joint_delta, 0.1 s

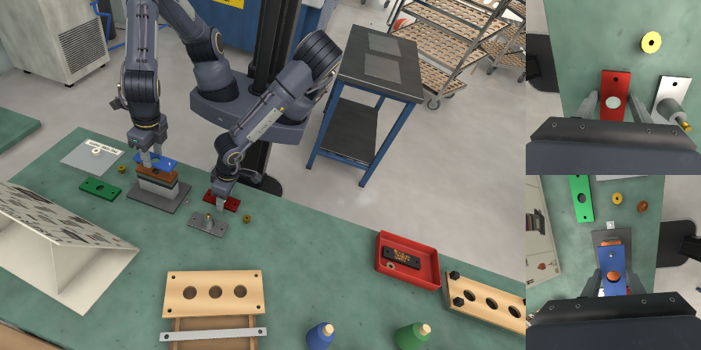R joints -7 41 6 86 -28 60 -63, 524 -139 954, 0 0 -100, -100 0 0, 43. L joints -12 57 4 96 -38 39 -45, 475 67 814, 0 0 -100, 100 -2 0, 58. Torso joints 534. Base. Camera 1032 253 1576, -68 -10 -73, -30 94 16

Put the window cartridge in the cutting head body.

R501500500502499498500490 L501499500500500501499460 B500500500
